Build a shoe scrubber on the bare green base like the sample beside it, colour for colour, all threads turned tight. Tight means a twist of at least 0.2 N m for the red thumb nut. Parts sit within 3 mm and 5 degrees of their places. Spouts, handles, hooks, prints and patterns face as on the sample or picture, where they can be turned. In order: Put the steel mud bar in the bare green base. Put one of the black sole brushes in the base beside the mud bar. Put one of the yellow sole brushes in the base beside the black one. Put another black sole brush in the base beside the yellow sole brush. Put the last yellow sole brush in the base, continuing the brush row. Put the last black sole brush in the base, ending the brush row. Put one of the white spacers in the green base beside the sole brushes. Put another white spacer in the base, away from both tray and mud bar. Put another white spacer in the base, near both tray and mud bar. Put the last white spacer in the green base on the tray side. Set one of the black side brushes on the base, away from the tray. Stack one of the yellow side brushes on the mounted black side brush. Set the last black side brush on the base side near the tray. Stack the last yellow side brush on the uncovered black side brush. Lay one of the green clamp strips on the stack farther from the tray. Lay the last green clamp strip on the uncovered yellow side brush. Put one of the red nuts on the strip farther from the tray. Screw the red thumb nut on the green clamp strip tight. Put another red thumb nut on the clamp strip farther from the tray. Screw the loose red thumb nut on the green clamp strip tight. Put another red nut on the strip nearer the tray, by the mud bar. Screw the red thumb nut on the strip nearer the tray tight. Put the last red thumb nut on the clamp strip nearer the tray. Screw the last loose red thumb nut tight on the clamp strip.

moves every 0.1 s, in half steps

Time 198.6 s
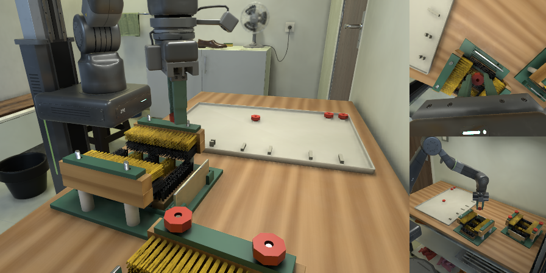C523 R483537363500600500533500406026e452424434

R443498411500466500500
R444498413497468501500
R448500422497472501500
R456502435498476499500
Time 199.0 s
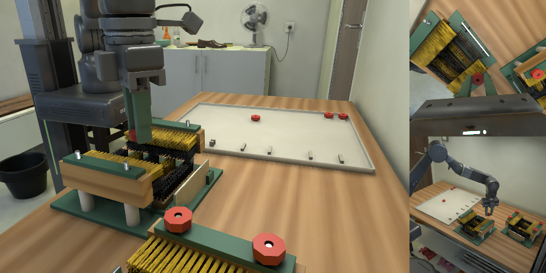C523 R471537345500600500554500416026e448431422

R470508457500484500500
R483510479500492500500
R494506493
hold
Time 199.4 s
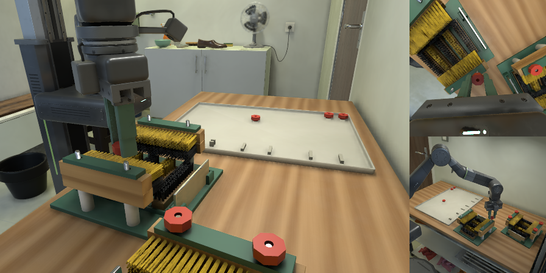C523 R468539340500600500559500419026e446435417

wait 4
R500498504
hold
hold
hold
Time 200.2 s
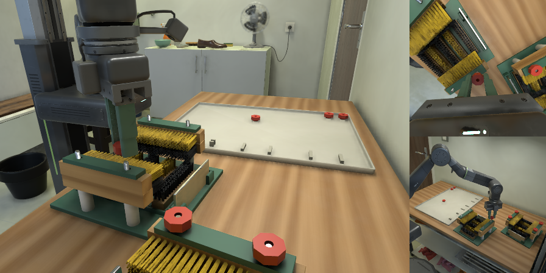C523 R468539340500600500559500419026e446434418

R498506504
R498516504
R499518502
R499514502
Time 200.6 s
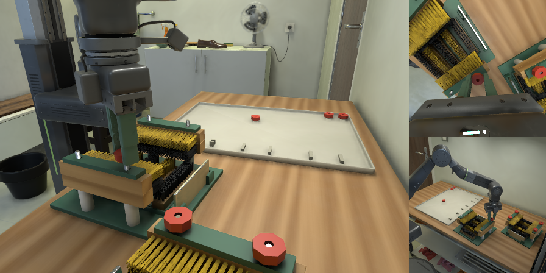C523 R468542340500600500559500419026e447436417

R499514502
R499514502
R499508502
hold
hold
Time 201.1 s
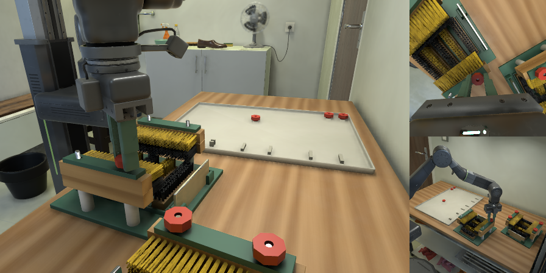C523 R468544340500600500559500419026e447437416

R499504502498542499500
R499504502498584499500
R499504502500598500500
R499504502500600500500
